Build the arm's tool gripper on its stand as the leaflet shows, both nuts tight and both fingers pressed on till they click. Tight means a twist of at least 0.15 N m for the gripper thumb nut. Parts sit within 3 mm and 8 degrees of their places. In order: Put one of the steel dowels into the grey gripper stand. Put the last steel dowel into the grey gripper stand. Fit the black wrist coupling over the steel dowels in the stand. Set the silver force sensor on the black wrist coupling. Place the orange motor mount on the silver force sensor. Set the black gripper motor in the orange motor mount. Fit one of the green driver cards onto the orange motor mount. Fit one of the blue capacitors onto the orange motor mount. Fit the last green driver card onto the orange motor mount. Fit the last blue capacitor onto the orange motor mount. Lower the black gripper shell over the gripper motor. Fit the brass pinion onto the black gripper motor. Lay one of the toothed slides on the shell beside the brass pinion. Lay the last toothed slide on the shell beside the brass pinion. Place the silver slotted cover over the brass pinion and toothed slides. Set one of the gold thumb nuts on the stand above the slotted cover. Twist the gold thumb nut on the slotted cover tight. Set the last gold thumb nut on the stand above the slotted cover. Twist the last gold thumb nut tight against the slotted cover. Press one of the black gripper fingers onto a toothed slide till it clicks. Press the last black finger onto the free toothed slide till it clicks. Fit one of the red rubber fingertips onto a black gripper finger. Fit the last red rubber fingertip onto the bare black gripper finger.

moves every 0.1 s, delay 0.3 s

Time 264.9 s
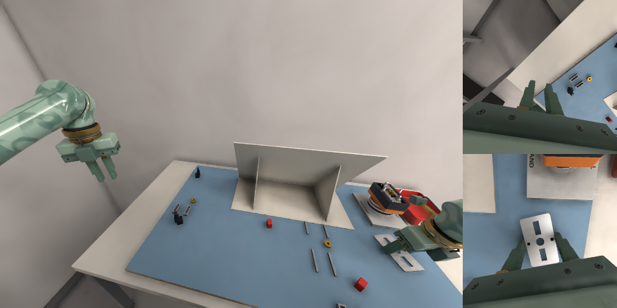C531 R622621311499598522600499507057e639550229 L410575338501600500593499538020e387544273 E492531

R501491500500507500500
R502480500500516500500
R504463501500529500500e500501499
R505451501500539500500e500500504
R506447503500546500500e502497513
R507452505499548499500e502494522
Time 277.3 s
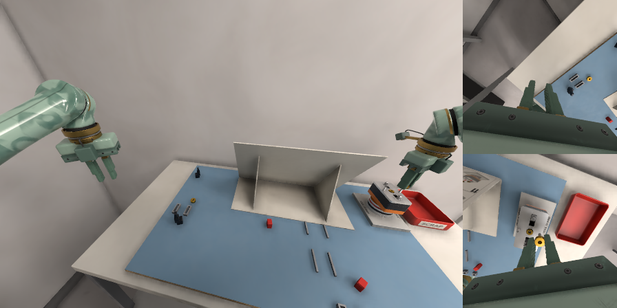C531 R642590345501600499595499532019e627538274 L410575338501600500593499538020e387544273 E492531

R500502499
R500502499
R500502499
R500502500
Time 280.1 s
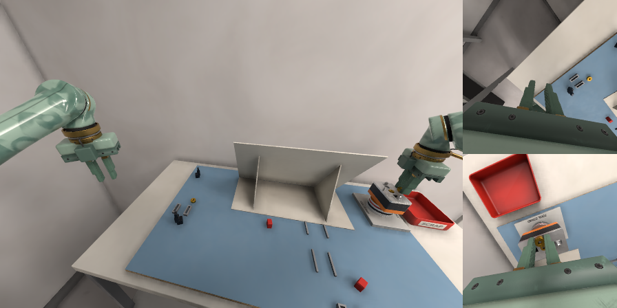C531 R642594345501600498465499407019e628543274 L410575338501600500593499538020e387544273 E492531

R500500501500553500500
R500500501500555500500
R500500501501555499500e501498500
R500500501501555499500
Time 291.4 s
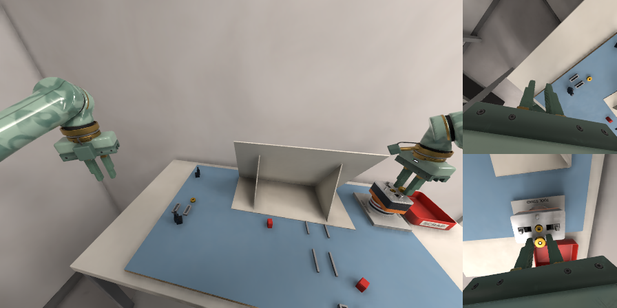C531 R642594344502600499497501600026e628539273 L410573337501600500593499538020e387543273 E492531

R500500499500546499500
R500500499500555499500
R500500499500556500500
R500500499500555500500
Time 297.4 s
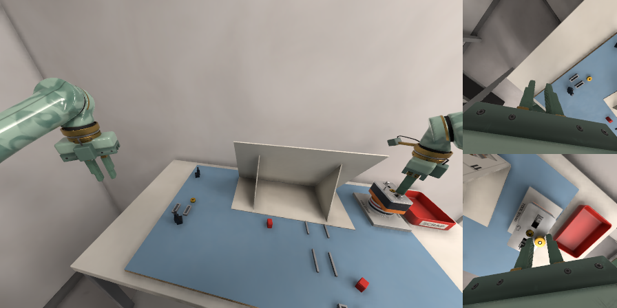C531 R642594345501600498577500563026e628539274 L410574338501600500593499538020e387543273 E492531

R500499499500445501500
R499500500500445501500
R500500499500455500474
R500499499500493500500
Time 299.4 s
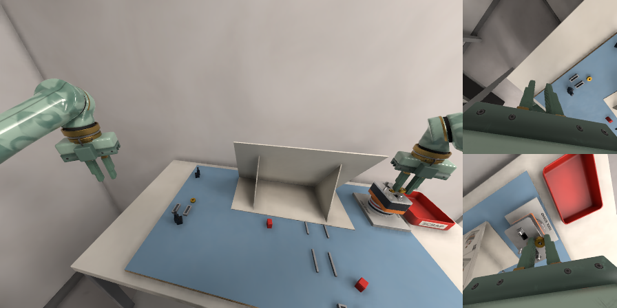C531 R642595345501600498584498446019e627541274 L410574338501600500593499538020e387544273 E492531

R499499499500555500500
R499499499500555500500
R499499499500556499500
R499499499500556499500
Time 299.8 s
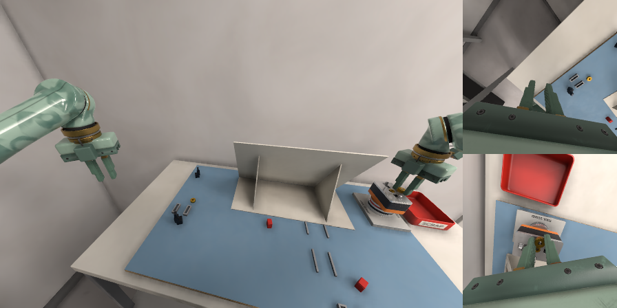C531 R642595345501600499519498402019e628542274 L410574338501600500593499538020e387544273 E492531

R499499500500556500500
R499499500501556500500e500499500
R499499500501555500500
R499499500500555500500
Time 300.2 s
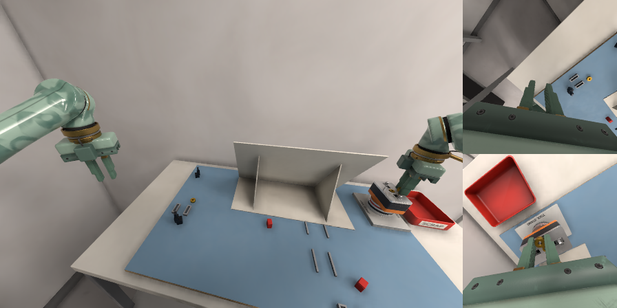C531 R642595344502600498442500419019e628543274 L410574338501600500593499538020e387544273 E492531

R500499500500556500500
R500499500500556499500
R500499500501551499500
R500499500501531499500
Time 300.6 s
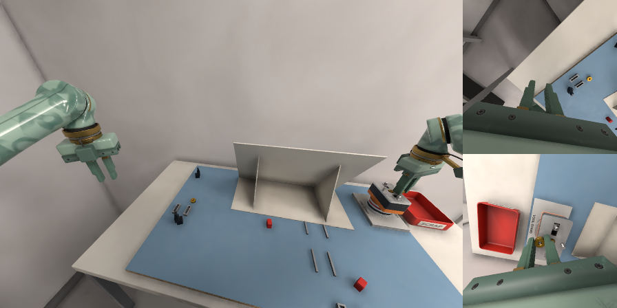C531 R642596345501600498401501485019e628544274 L410575338501600500593499538020e387544273 E492531

R500499500500511500500
R500499500500502500500
hold
hold
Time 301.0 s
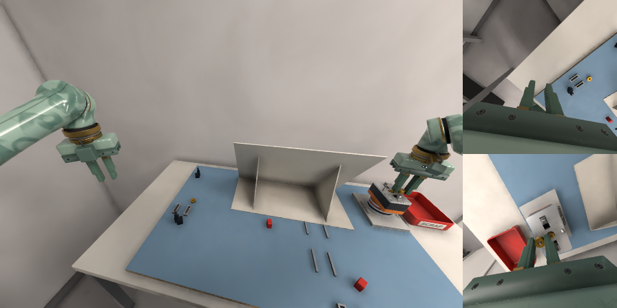C531 R642596345501600499409502542019e628545274 L410575338501600500593499538020e387544273 E492531

R500499500500499500515
R500499500500499500507
hold
hold
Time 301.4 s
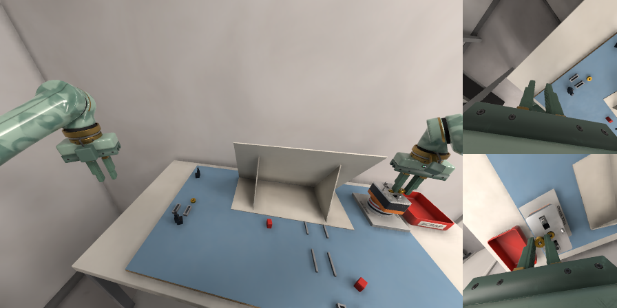C531 R642596345501600498410502543021e628545274 L410575338501600500593499538020e387544273 E492531

hold
hold
R500499500500495500500
R500499500500476500500
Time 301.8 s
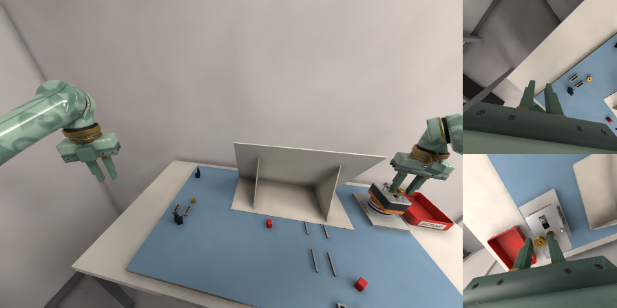C531 R642596345501600498409502542026e628545274 L410575338501600500593499538020e387544273 E492531

R500499499500456500500
R500500499500446500500
R500500499500445501500
R500500499500445501500
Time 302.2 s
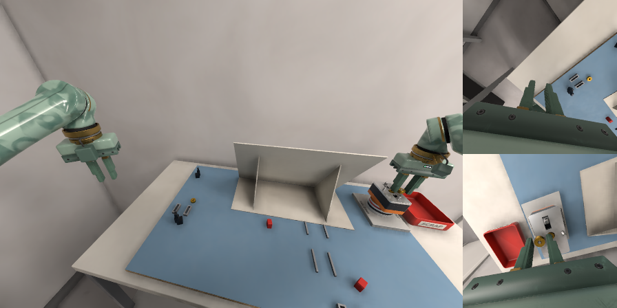C531 R642596345501600498402502520026e627545274 L410575338501600500593499538020e387544273 E492531

R500499500500444500500
R500499500500444500500
R500499500500444500500
R500500499500445501500
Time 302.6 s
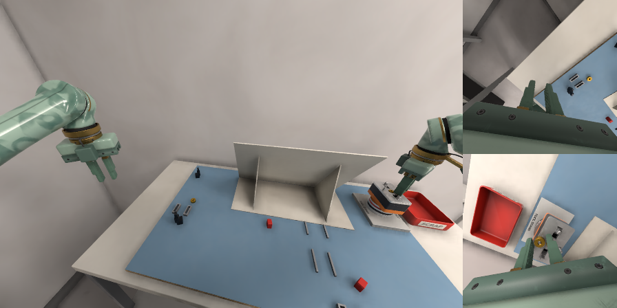C531 R642596345501600499417500444026e628544274 L410575338501600500593499538020e387544273 E492531

R500500499500445501500
R500499499500445500500
R500499500500444500500e500494500
R500499500500444500500
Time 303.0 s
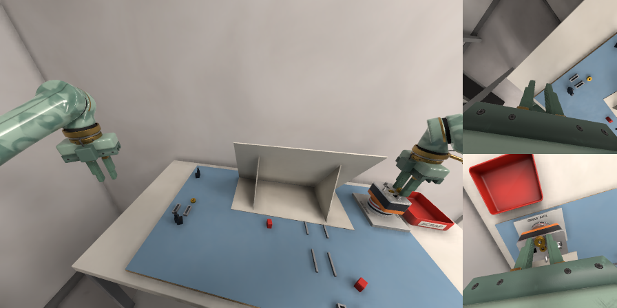C531 R642596345501600499484499401026e628544274 L410575338501600500593499538020e387544273 E492531

R500499500500444500500
R500499499500444501500
R500500499500445501500
R500500499500445500500
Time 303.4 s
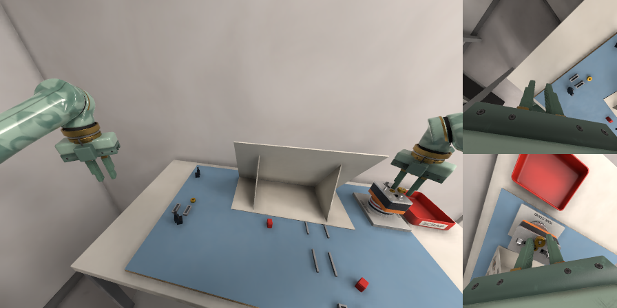C531 R642595345501600499560498420026e628541274 L410574338501600500593499538020e387544273 E492531

R500499500500444500500
R500499499500444501500
R500500499500444501500
R500500499500445500500
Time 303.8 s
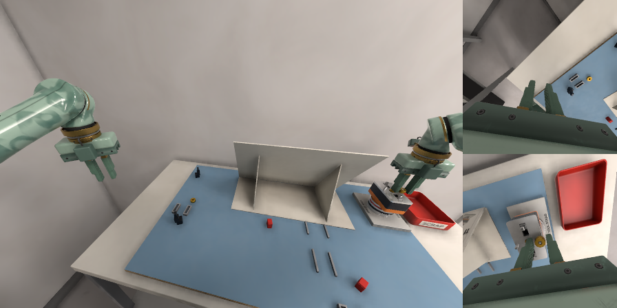C531 R642595345502600499599498488026e628541274 L410574338501600500593499538020e387543273 E492531

R500499500500444500500
R500499500500444501500
R500500500500445501500
R500500499500445500500
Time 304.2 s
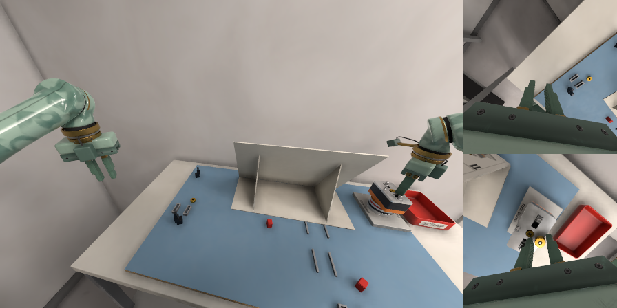C531 R642595344502600499577500564026e628540273 L410574338501600500593499538020e387543273 E492531

R500499499500444500500
R500499499500444501500e500494501
R500500500499454501474
R500499500500494500500
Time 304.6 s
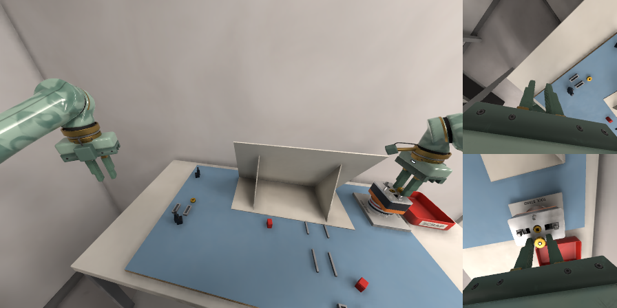C531 R642595345502600499507501600026e628539273 L410574338501600500593499538020e387543273 E492531

R500499499500533499500
R500499499500553499500
R500499499500557500500
R500499499500556500500
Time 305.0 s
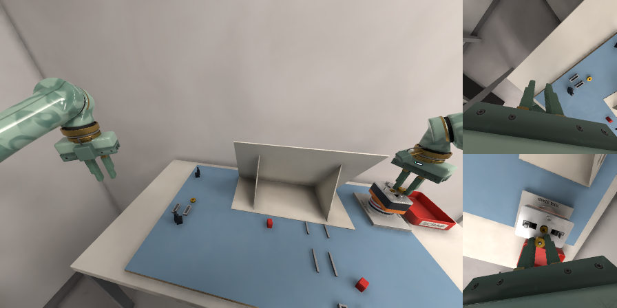C531 R642595344501600499472502596019e627538274 L410574337501600500593499538020e387543273 E492531

R500499499500556499500
R500499499500556499500
R500499499500556499500
R500499499500555499500
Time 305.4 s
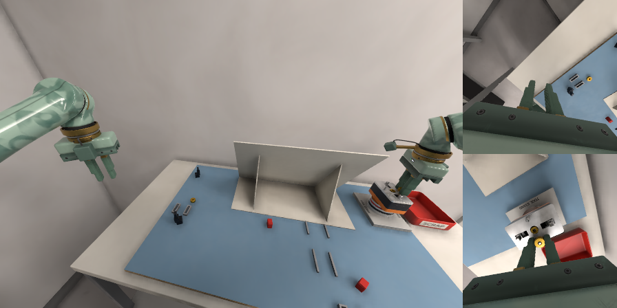C531 R642595344501600498550501587019e628539274 L410574337501600500593499538020e387543273 E492531

R500499499500555499500
R499499501501556499500
R500500500500481500500
hold
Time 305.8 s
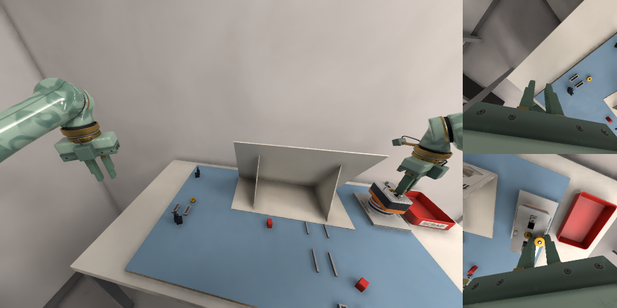C531 R642595344501600498597499524019e628540274 L410574338501600500593499538020e387543273 E492531

hold
hold
hold
R500500500500514500500
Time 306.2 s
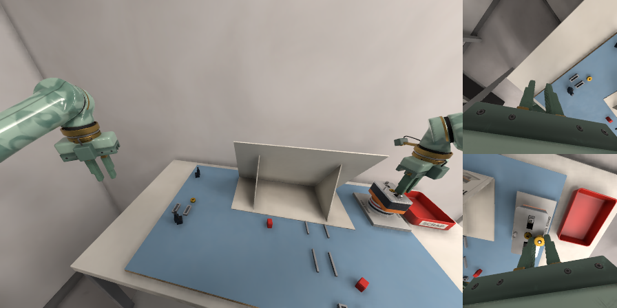C531 R643595344502600498596499529019e628540273 L410574338501600500593499538020e387543273 E492531

R500500500500529500500
R500500500500536500500
R500500500500534500500
R500500500500522500500
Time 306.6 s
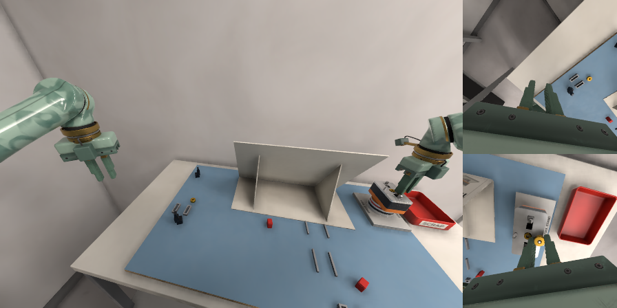C531 R642595344501600498599499517019e628540274 L410574338501600500593499538020e387543273 E492531

hold
hold
hold
R501500500500510500500
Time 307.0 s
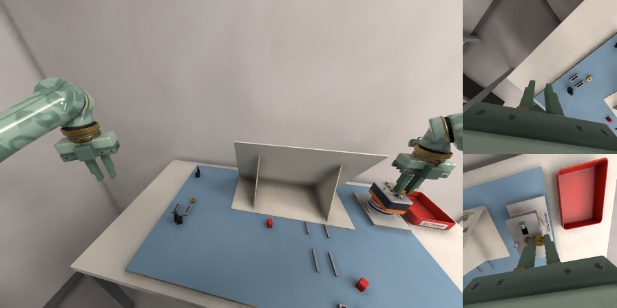C531 R642595344501600498598499478019e628541274 L410574338501600500593499538020e387543273 E492531

R501499500500519499500
R501499500500524499500
R501499500501523499500
R501499500501515499500
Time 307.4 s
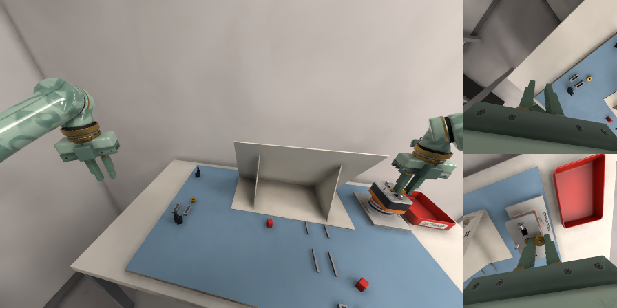C531 R642595344501600498595499469019e628541274 L410574338501600500593499538020e387543273 E492531

hold
hold
R502499500500510500500
R502499500500520499500
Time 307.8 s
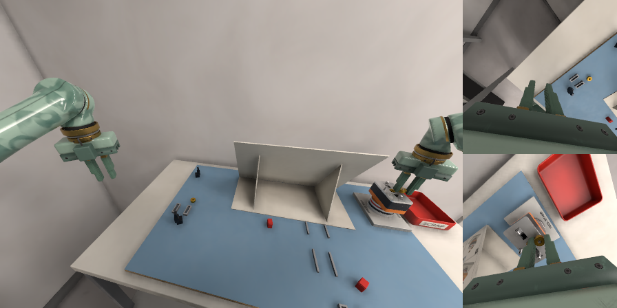C531 R642595344501600498584498446019e628541273 L410574337501600500593499538020e387543273 E492531

R502499500500524499500
R502499500500522499500
R502499500500515499500
hold
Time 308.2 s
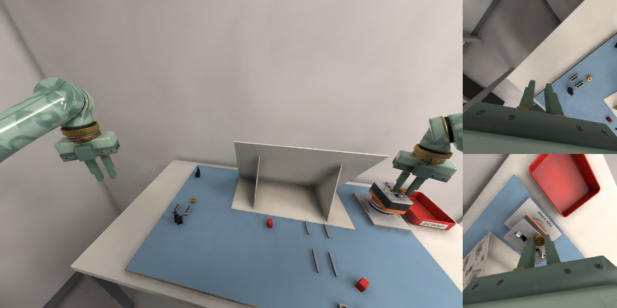C531 R642595344501600498573498432019e628541273 L410574338501600500593499538020e387543273 E492531

hold
hold
R500500499500500500500
hold
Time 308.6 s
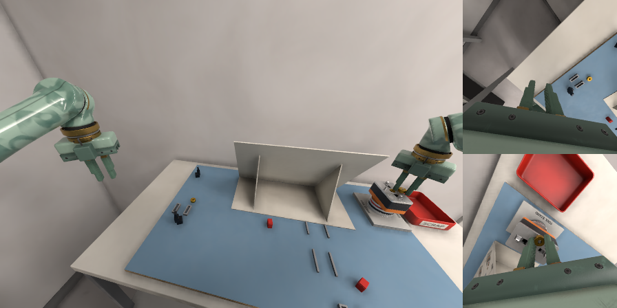C531 R642595344500600498561498421019e628542274 L410574337501600500593499538020e387543273 E492531

hold
hold
R501500499500500500514
R501500499500500500508
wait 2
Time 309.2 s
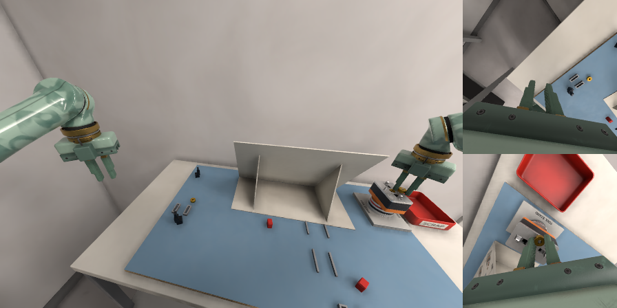C531 R642595344500600498561498421019e628542273 L410574337501600500593499538020e387543273 E492531

R500499500
R501497501501500500500
R501496501502500500500
hold
R500499500
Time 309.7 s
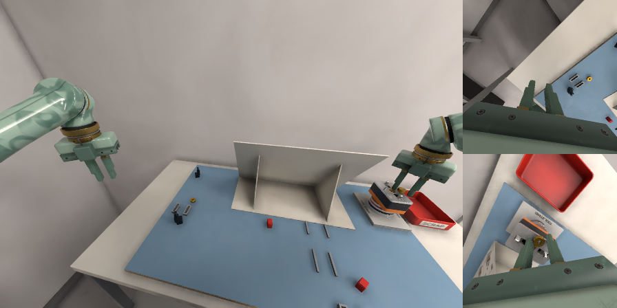C531 R642595344500600498561498421027e628542273 L410574337501600500593499538020e387543273 E492531

hold
hold
hold
hold
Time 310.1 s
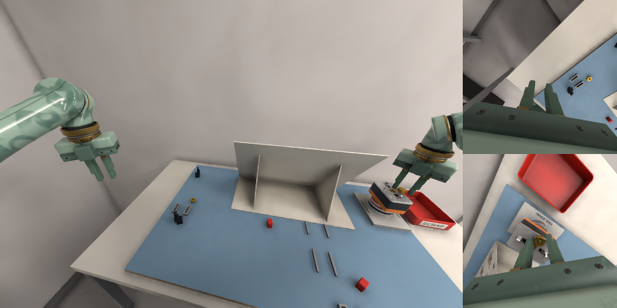C531 R642594345500600500561500421027e628542273 L410574338501600500593499538020e387543273 E492531

R500499499500492500500
R500500499500473500500
R500500499500456500500
R500499500501449500500
R500499500501448500500
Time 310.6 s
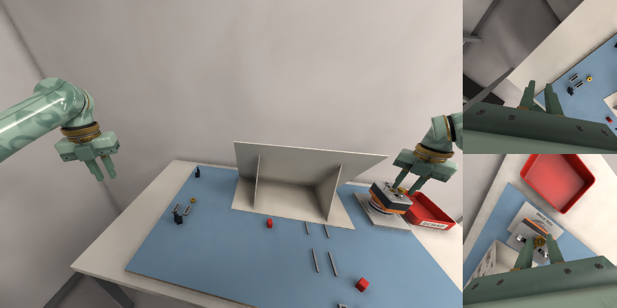C531 R642594344500600500568499426027e628542273 L410574337501600500593499538020e387543273 E492531

R500499499500448500500
R500500499500447500500
R500500500500448500500
R500499500501448500500
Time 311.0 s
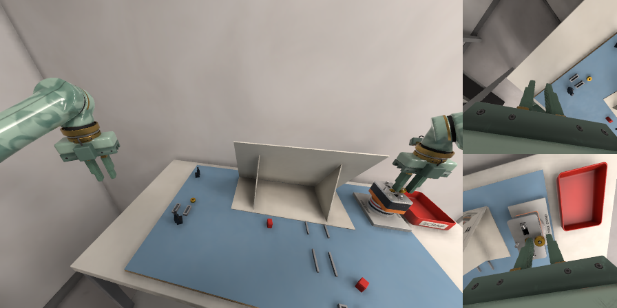C531 R642594345500600500599500490027e628541273 L410574337501600500593499538020e387543273 E492531

R500499500501447500500
R500500499500448500500
R499500499500448500500
R499499499500448500500
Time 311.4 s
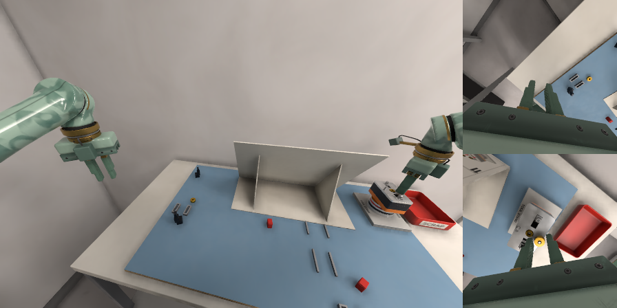C531 R642594345500600500579500562027e628541273 L410574337501600500593499538020e387543273 E492531

R500499499500448500500
R500499500500448500500
R500500500500447500500
R500500500500464500473
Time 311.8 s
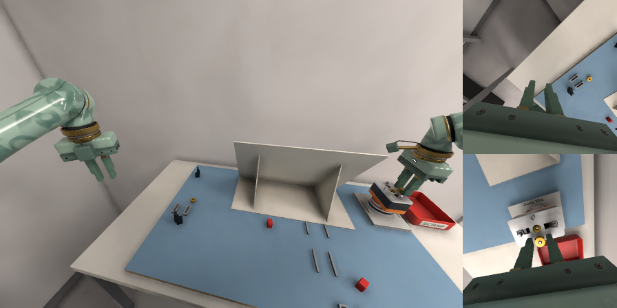C531 R642594344501600499515501599027e628540273 L410574337501600500593499538020e387543273 E492531

R500499499500504500500
R500499499500540500500e500498500
R500499499500555500500
R500499500500557500500
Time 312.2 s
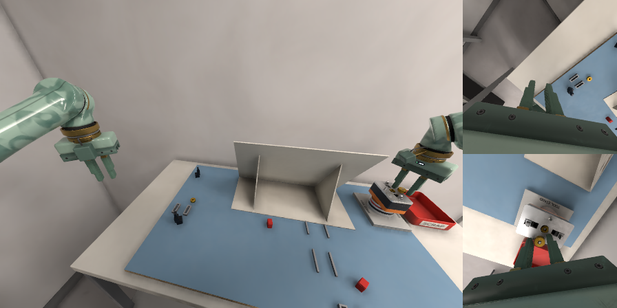C531 R642594345501600499458501591027e628539273 L410574337501600500593499538020e387543273 E492531

R500500499500557500500
R500500500500557500500
R500500500500556500500
R500500499500556500500
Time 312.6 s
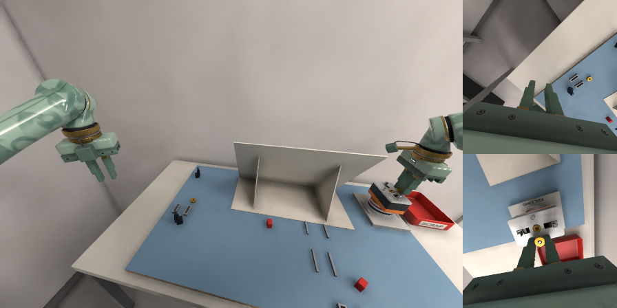C531 R642594345500600499534501594019e628540274 L410574338501600500593499538020e387544273 E492531

R500500499500556500500
R500500499500557500500
R500500500500557500500
R500499500500557500500
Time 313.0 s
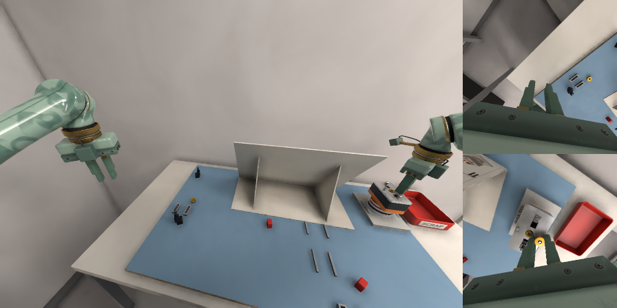C531 R642594345500600500592500540019e628541273 L410574338501600500593499538020e387544273 E492531

R500499500500557500500
R500499500500557500500
R500499499500556500500
R500499499500556500500
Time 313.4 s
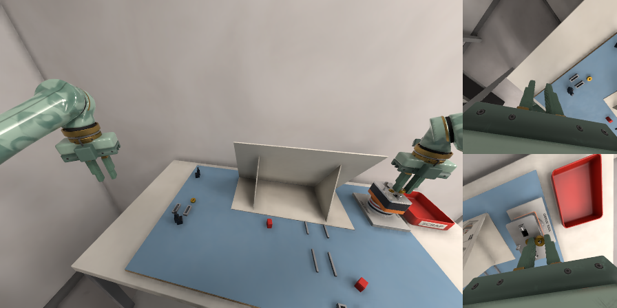C531 R642595345501600500591499459019e628542273 L410574338501600500593499538020e387544273 E492531

R500499500500557500500
R500499500500558501500e500499501
R500499500500557501500
R500499500500557500500
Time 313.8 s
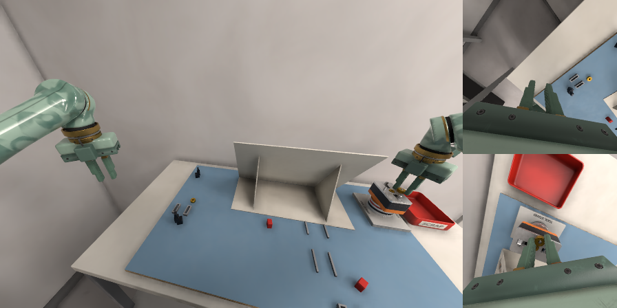C531 R642595345501600500533500406019e628543273 L410574338501600500593499538020e387544273 E492531

R500499500500557500500
R500499500500558500500
R500499500500558500500
R500499500500558500500
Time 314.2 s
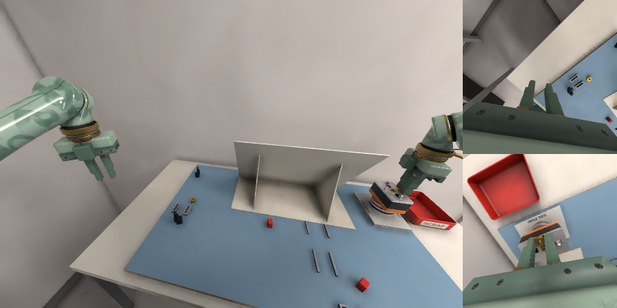C531 R642594344501600500454500411019e628543273 L410573337501600500593499538020e387543273 E492531

R501499499500557500500
R501499499500557500500
R500500499500557500500
R500500500500549500500
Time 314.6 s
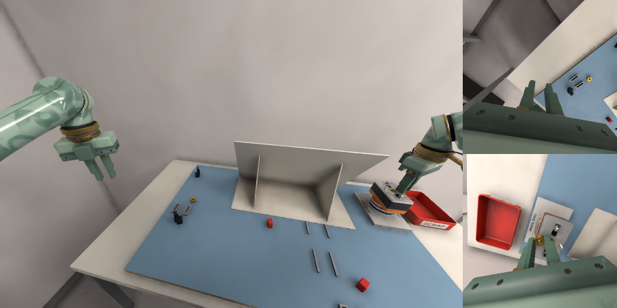C531 R642593344501600499403501475019e628544273 L410573337501600500593499538020e387543273 E492531

R500500500500528500500
hold
hold
hold
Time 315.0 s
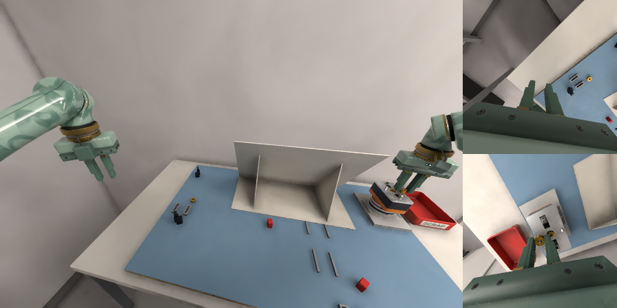C531 R642594344501600499411501545019e628545273 L410573337501600500593499538020e387543273 E492531

hold
R501500499
hold
hold
R501500499500500500514
R501500499500500500507
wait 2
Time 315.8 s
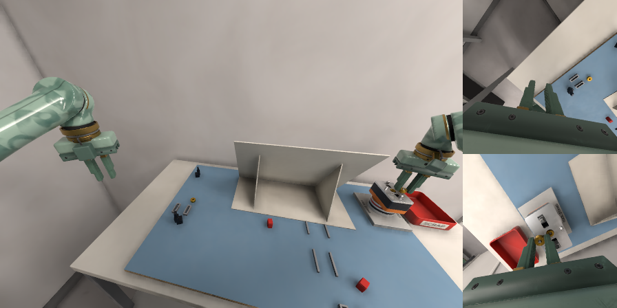C531 R642594344501600499412501548021e628545273 L410573337501600500593499538020e387543273 E492531

R499499499500493500500
R500499499500476500500
R500499500500461500500
R500500500500455500500
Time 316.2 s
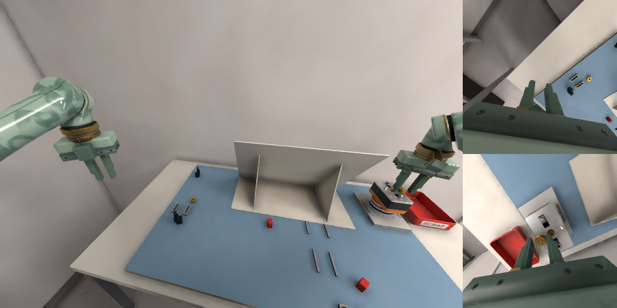C531 R643594344501600499412501547026e628545273 L410573337501600500593499538020e387543273 E492531

R500500500500454500500
R500499499500454500500
R500499499500454500500
R500499499500454500500e500496499
